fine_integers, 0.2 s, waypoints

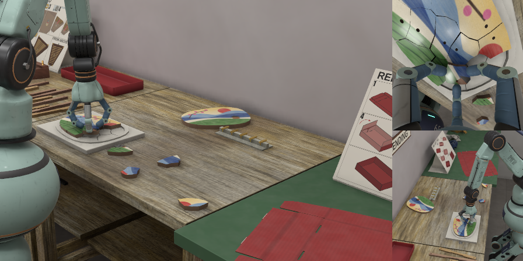R 297 185 32, 1 -4 -100, 46 -89 4, 40, tips 0 -30 133, 25 12 133, -23 12 133. Base. Camera -548 -1307 660, 60 72 -35, 77 -64 1
29659,18546,3176,30125,7403,61,4007,0,-3046,13310,2461,1223,13342,-2345,1161,13295,0,0,0

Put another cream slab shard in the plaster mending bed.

29623,18566,2859,30579,7526,-21,2551,0,-2230,12916,1446,354,12736,-1555,601,12815,-4,2,1
